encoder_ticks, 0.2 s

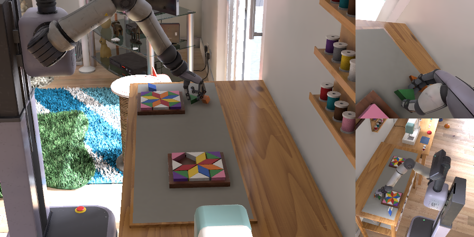R joints 127 -7 24 97 73 26 -64, 546 16 27, 0 0 -100, 100 -1 0, 21, tips 13 23 105, 20 56 106, 6 56 106, -8 34 55. Torso joints 716. Base. Camera 405 -1820 839, 4 90 -44, 100 -5 -1
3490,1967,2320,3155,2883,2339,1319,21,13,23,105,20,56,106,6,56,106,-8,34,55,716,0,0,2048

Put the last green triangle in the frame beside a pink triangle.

3488,1967,2320,3154,2885,2338,1317,6,13,29,103,20,53,105,6,54,105,-8,34,55,716,0,0,2048
